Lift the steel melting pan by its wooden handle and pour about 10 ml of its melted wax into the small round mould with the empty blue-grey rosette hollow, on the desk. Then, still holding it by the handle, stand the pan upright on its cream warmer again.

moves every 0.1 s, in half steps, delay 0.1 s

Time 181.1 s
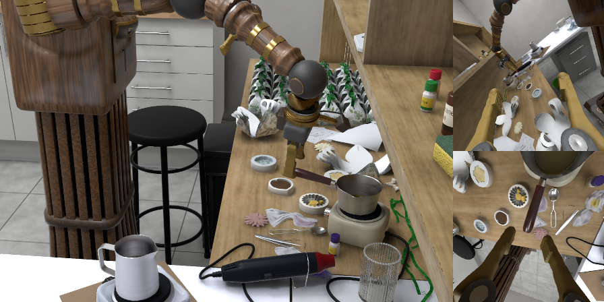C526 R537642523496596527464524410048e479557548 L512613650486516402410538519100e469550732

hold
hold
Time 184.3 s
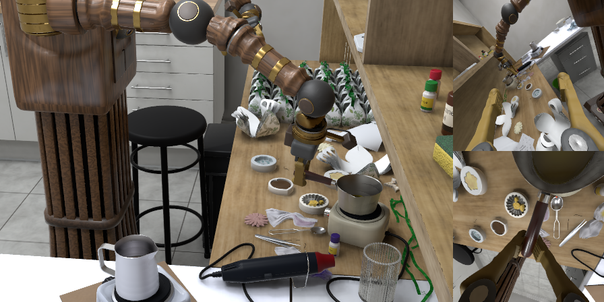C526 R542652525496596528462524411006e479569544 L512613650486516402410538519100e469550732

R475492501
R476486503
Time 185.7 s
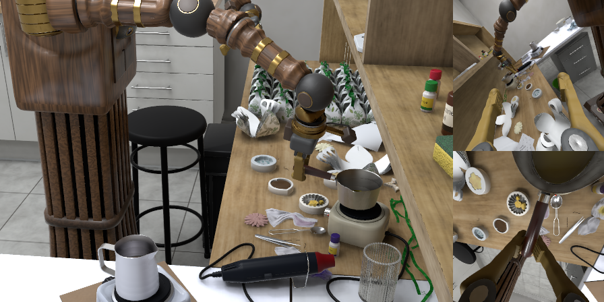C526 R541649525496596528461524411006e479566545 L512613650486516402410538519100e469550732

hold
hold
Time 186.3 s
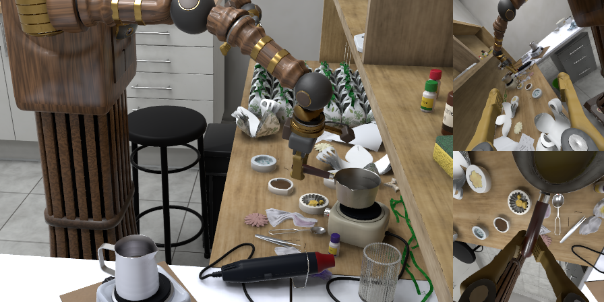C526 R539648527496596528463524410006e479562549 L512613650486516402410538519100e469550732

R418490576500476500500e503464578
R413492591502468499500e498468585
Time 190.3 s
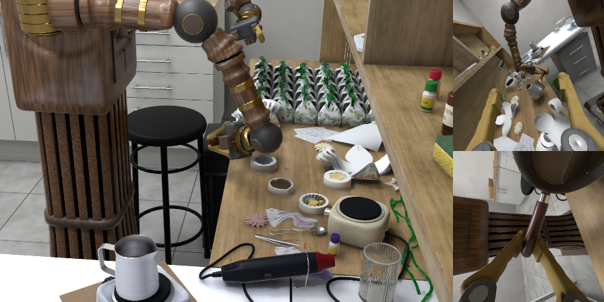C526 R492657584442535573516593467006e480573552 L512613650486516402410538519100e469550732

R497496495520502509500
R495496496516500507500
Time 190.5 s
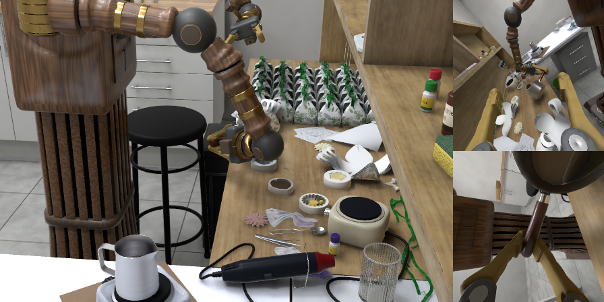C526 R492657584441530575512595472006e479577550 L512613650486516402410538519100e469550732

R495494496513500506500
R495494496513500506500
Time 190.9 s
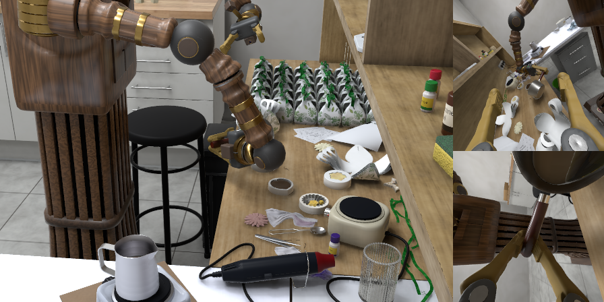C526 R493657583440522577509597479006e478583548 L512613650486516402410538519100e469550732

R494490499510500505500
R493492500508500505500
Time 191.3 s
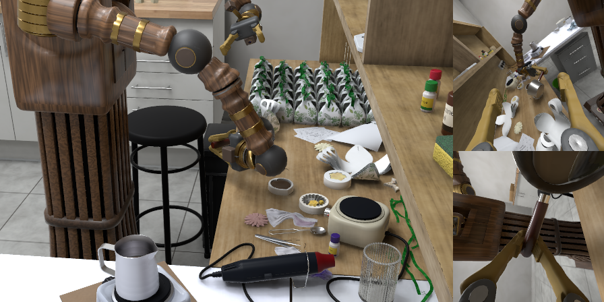C526 R493657582439516578506599484006e477587548 L512613650486516402410538519100e469550732

R494494501
hold
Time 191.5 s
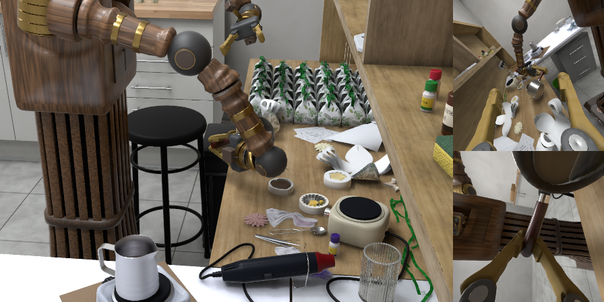C526 R493657582439516578506599484006e477587547 L512613650486516402410538519100e469550732

hold
hold
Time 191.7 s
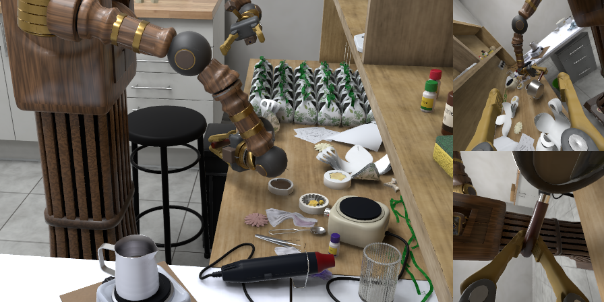C526 R493657582439516578506599484006e477587547 L512613650486516402410538519100e469550732

R491498505494502494500
R491500508487502490500
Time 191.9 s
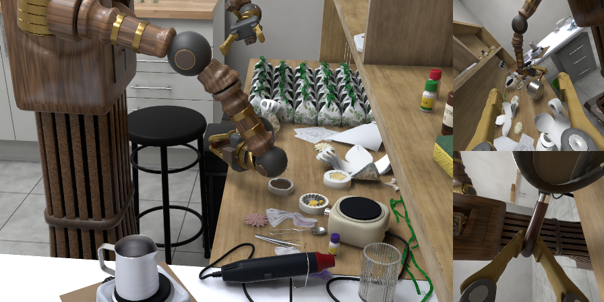C526 R493657582439517578506598484006e477587547 L512613650486516402410538519100e469550732

R490500513476500484500
R488500515467500480500
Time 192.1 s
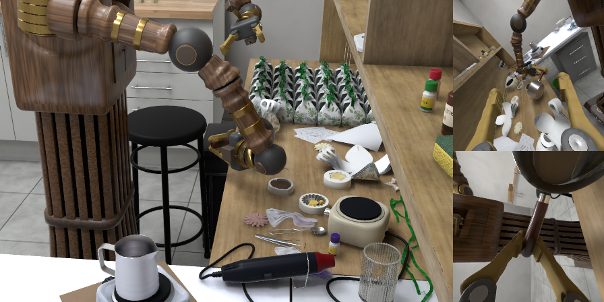C526 R493657583440523577509597478006e478582548 L512613650486516402410538519100e469550732

R488498515460500477500
R488498512459500476500
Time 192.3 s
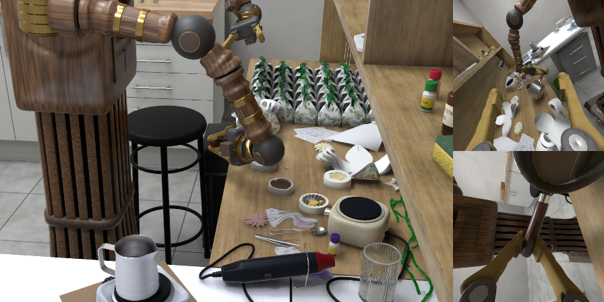C526 R492657584442534574514594469006e479574551 L512613650486516402410538519100e469550732

R490496511463498478500
R493496507470498481500
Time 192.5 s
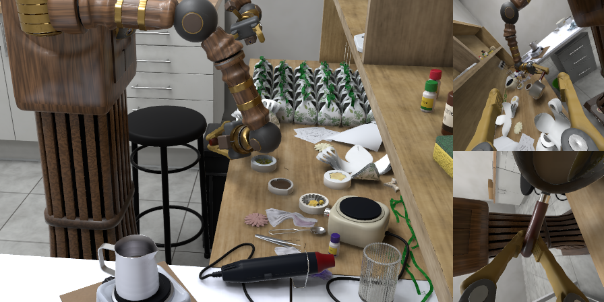C526 R492657585444545570520589459006e480567554 L512613650486516402410538519100e469550732

hold
R496496500
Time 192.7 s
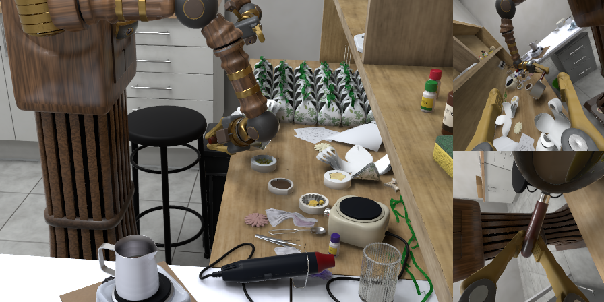C526 R492657585446552566524585453006e480562557 L512613650486516402410538519100e469550732

hold
R496496500
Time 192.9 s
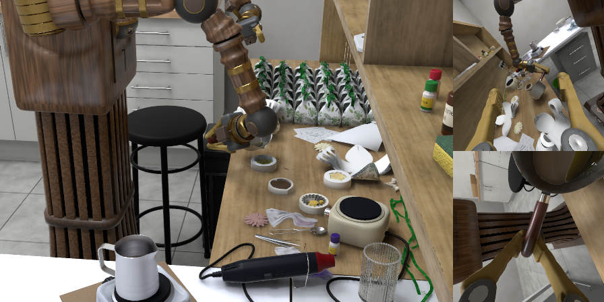C526 R491657585446553565525584452006e480561557 L512613650486516402410538519100e469550732

hold
hold
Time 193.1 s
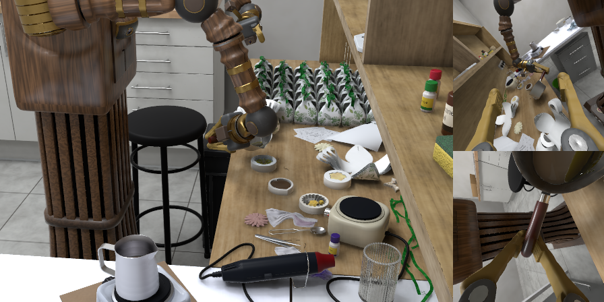C526 R491657585446553565525584452006e480561557 L512613650486516402410538519100e469550732

hold
hold
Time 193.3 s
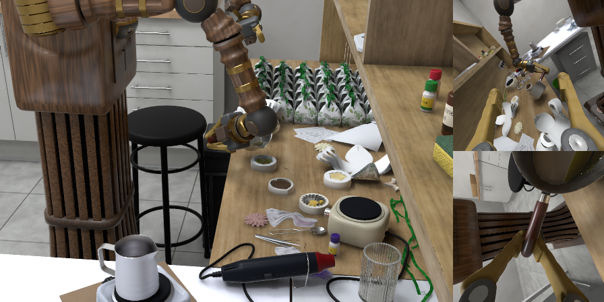C526 R491657585446553565525584452006e480561557 L512613650486516402410538519100e469550732

hold
hold
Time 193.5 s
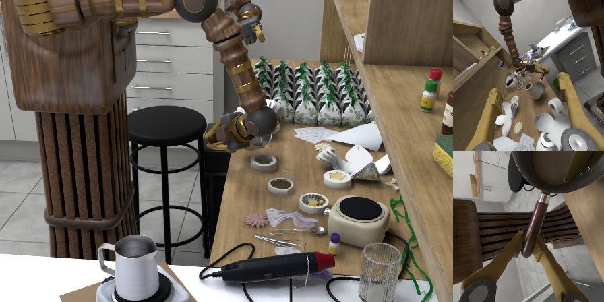C526 R491657585446553565525584452006e480561557 L512613650486516402410538519100e469550732

hold
hold
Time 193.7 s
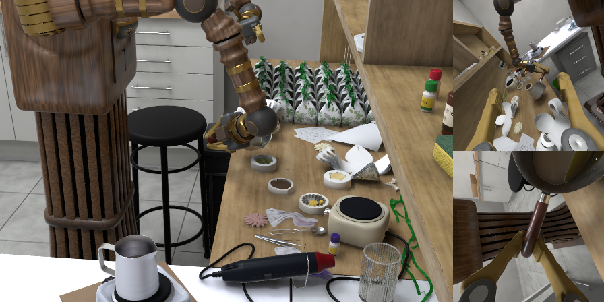C526 R491657585446553565525584452006e480561557 L512613650486516402410538519100e469550732

R497496502495502496500
R497496502489502493500
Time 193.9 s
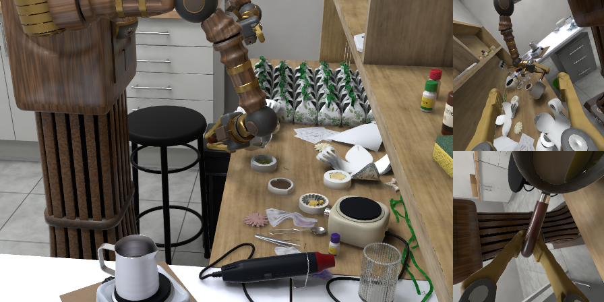C526 R491657585446554565525584451006e480561558 L512613650486516402410538519100e469550732

R499492498478502488500
R503488493471502483500
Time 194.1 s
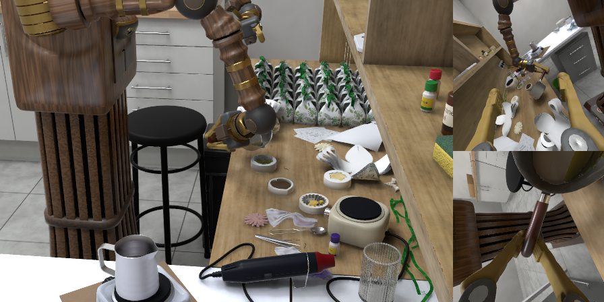C526 R491657585448558563526581447006e479558559 L512613650486516402410538519100e469550732

R514482480463508478500
R524478466459512476500e489454544
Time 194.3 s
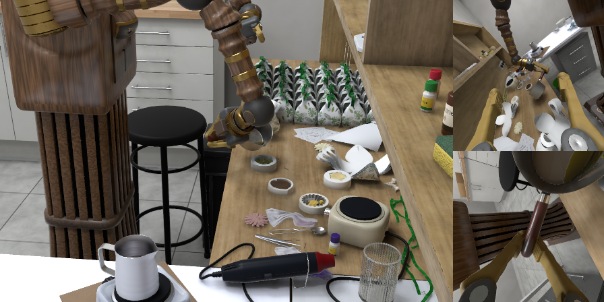C526 R492656585452566557530574440006e479552562 L512613650486516402410538519100e469550732

R534476453459520478500
R543476443460524480500
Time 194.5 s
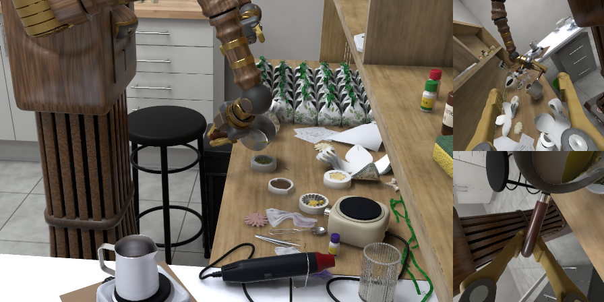C526 R495654581459575551531564430006e477546566 L512613650486516402410538519100e469550732

R549476435462530484500
R553476430466534486500e497488495
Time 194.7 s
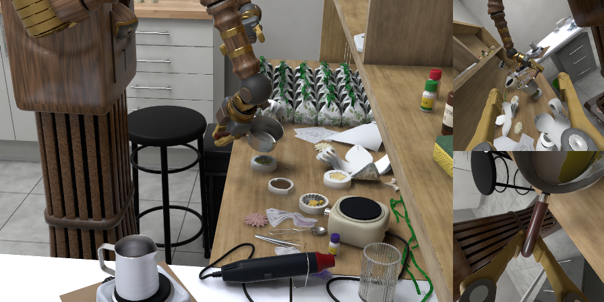C526 R499653576466582546528555421006e475542568 L512613650486516402410538519100e469550732

R556478423468538489500e501498478
R560480418469540491500e507510472
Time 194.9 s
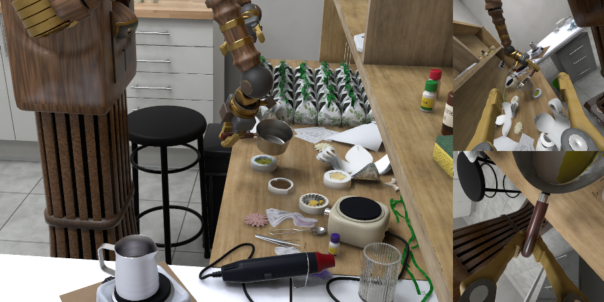C526 R503651571473587541522547414006e475540567 L512613650486516402410538519100e469550732

R563482412472542493500e510524475
R565482411474542495500e515536479
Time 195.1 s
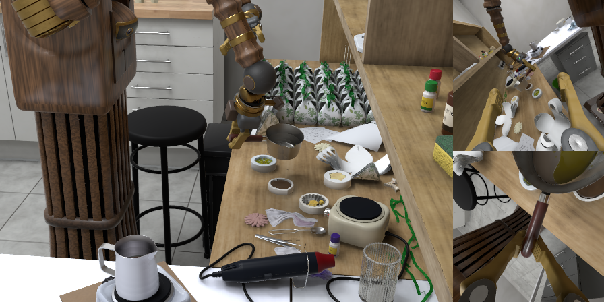C526 R509650564479591536512539409006e474539566 L512613650486516402410538519100e469550732

R567484407476544496500
R568486404479544496500
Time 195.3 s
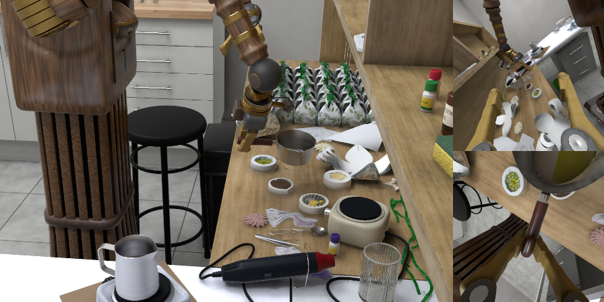C526 R514648557484593532501533406006e475540564 L512613650486516402410538519100e469550732

R570488400483544499500
R572492399486544499500e526588454
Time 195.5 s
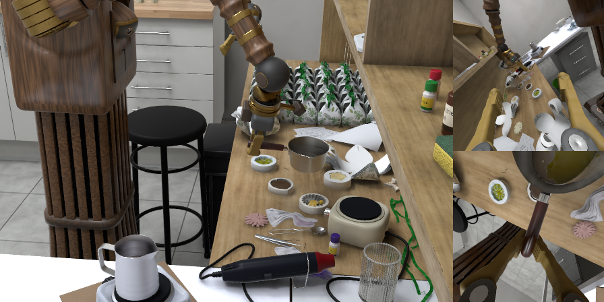C526 R520648549488595529490528405006e476542562 L512613650486516402410538519100e469550732

R573494401491540501500e522600440
R570496408494538499500
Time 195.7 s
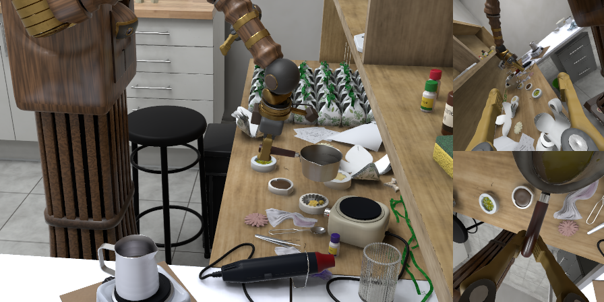C526 R526647541490596527478525406006e477547558 L512613650486516402410538519100e469550732

R563498419497530499500
R556502430499524498500
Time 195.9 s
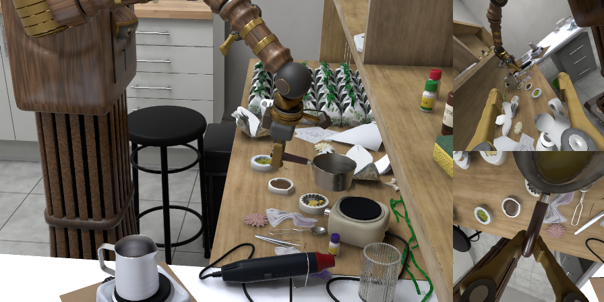C526 R532647534493596527470524408006e478552553 L512613650486516402410538519100e469550732

R541506444500518500500
R527510455500514500500
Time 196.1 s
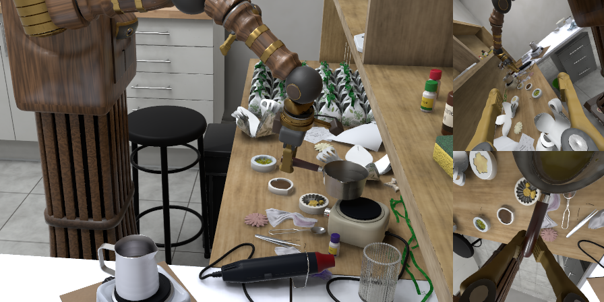C526 R537648529494596528465524410006e479558548 L512613650486516402410538519100e469550732

R513512464499512498500e496624448
R501516483499506498500e496620474
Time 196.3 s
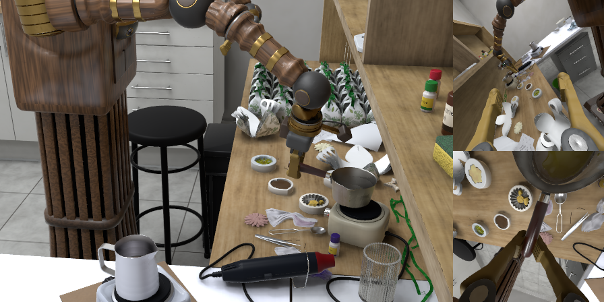C526 R540649525494596528461523411006e478564544 L512613650486516402410538519100e469550732

R493516500e496618490
R488516515e492606495
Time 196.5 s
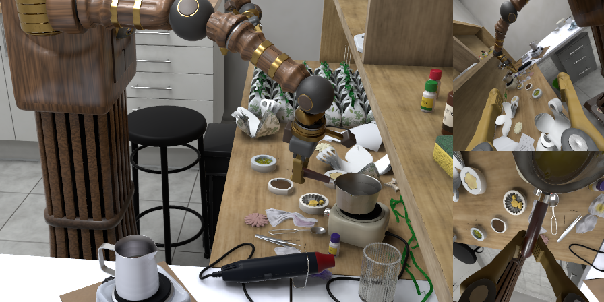C526 R541650523495596527460523411006e479571546 L512613650486516402410538519100e469549732

R483508515500496500500
hold
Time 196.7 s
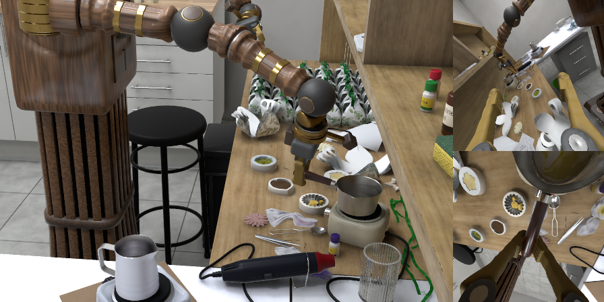C526 R542652525494596527461523411006e479576548 L512613650486516402410538519100e469550732

hold
R477496497500504500500
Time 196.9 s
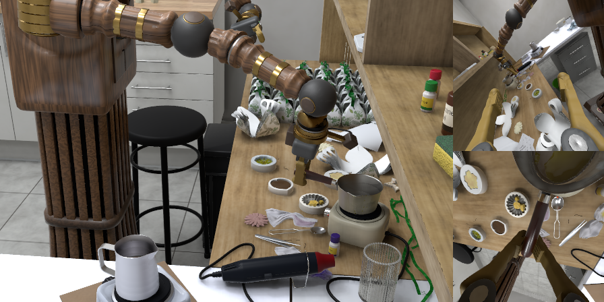C526 R542652526494596527463523410006e479578549 L512613650486516402410538519100e469550732

hold
hold
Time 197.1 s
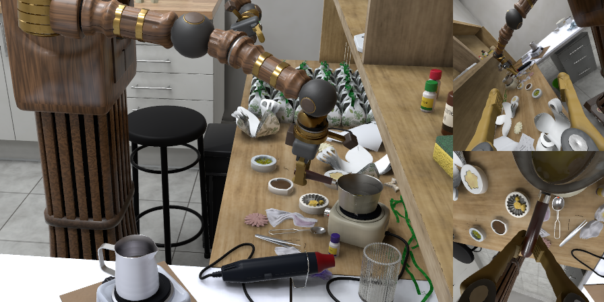C526 R542652526494596528463524410006e479578549 L512613650486516402410538519100e469550732

hold
hold
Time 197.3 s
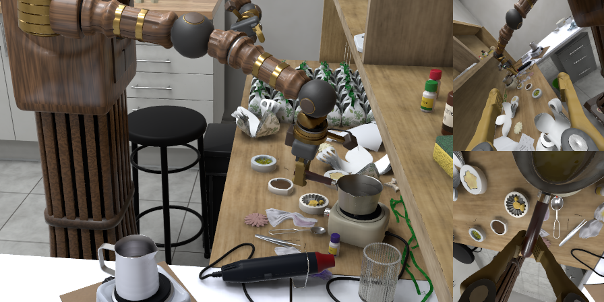C526 R542652525494596528462524410006e479578549 L512613650486516402410538519100e469550732

hold
hold
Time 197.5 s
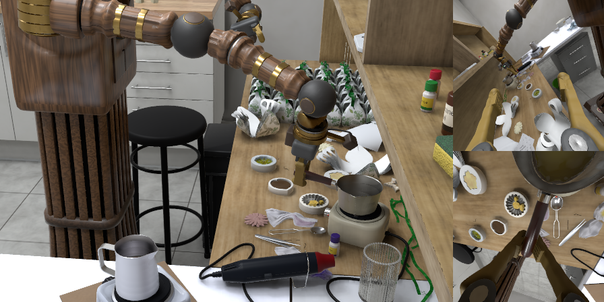C526 R542652525494596528462523411006e479578549 L512613650486516402410538519100e469550732

hold
hold
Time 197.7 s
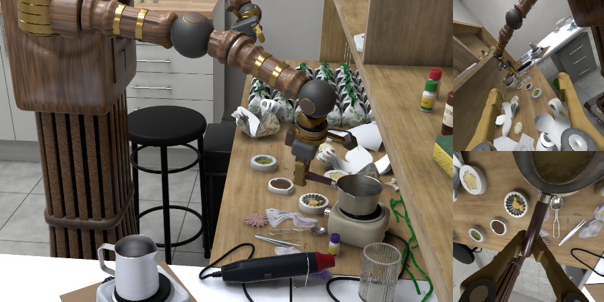C526 R542652525494596528462523411006e479578549 L512613650486516402410538519100e469550732

hold
hold
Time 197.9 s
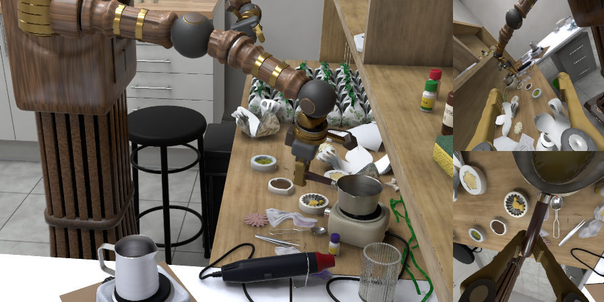C526 R542652525494596528462523411006e479578549 L512613650486516402410538519100e469550732

hold
hold
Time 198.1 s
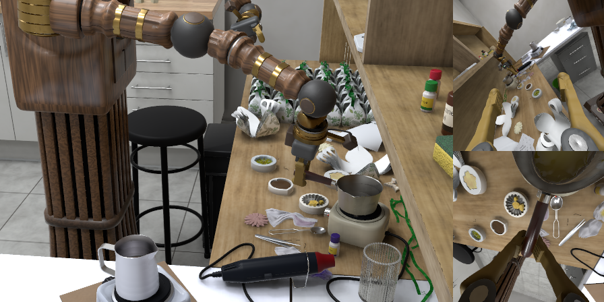C526 R542652525494596528462523411006e479578549 L512613650486516402410538519100e469550732

hold
hold
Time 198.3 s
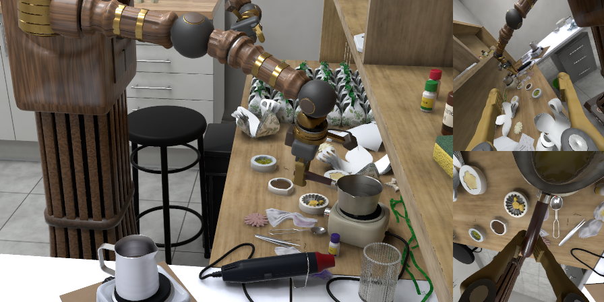C526 R542652525494596528462523411006e479578549 L512613650486516402410538519100e469550732

hold
hold
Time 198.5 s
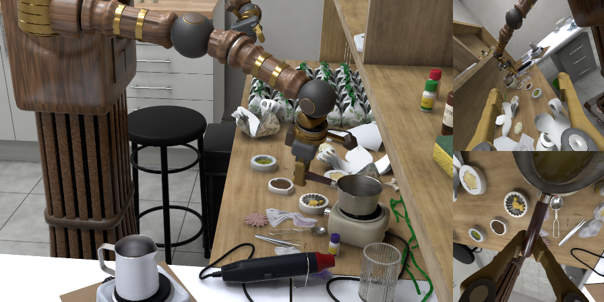C526 R542652525494596528462523411006e479578549 L512613650486516402410538519100e469550732

hold
hold
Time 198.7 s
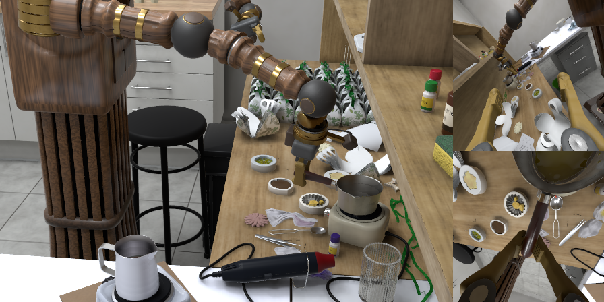C526 R542652525494596528462523411006e479578549 L512613650486516402410538519100e469550732

hold
hold
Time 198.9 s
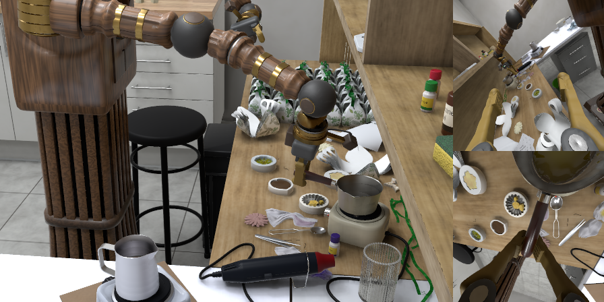C526 R542652525494596528462523411006e479578549 L512613650486516402410538519100e469550732

hold
hold
